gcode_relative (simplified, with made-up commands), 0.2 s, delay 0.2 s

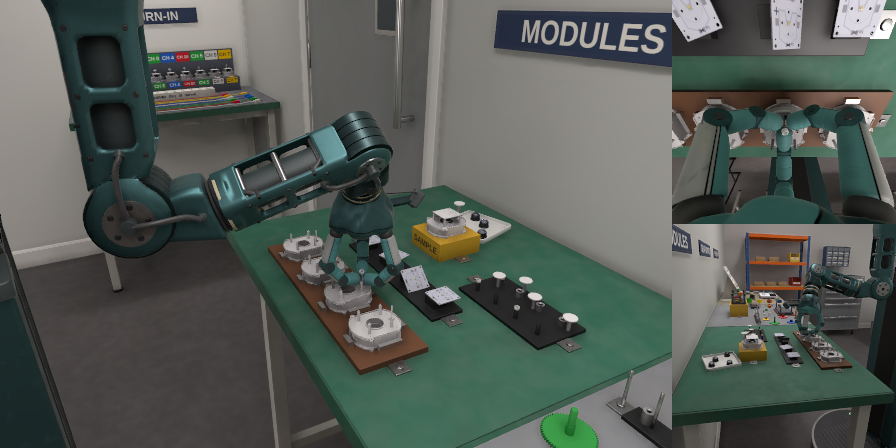R 349 -29 38, 0 0 -100, -65 -76 0, 7, tips 0 -11 135, 11 6 136, -11 6 136. Base. Camera -45 -535 429, 52 75 -42, 82 -58 -2

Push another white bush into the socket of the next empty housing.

G91 G1 X-0.1 Y0.0 Z3.9 A0.0 B0.0 C0.0 S12.1
